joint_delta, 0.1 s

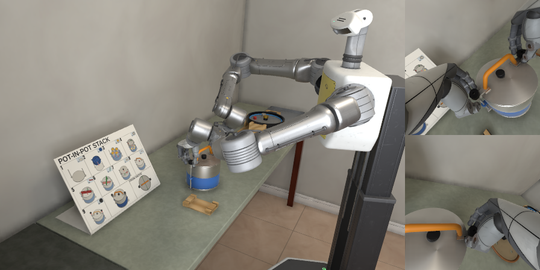R joints 81 42 -96 109 -124 95 -26, 543 -165 141, 13 6 -99, 46 -89 1, 26, tips 15 29 133, 26 71 134, 7 72 133, -11 45 62. L joints 65 40 -81 103 50 -44 47, 633 -9 142, -10 -10 -99, -72 69 0, 32, tips 15 -27 133, 26 -76 135, 6 -74 135, -11 -44 70. Torso joints 795. Base. Camera 439 1290 822, 10 -92 -39, -99 -13 4

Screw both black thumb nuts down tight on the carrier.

R501509496515492491493505t499498501i500503500m500502502r500499507 L491498507505476484530499t500500501i500501500m500500500r500500500 B500500500
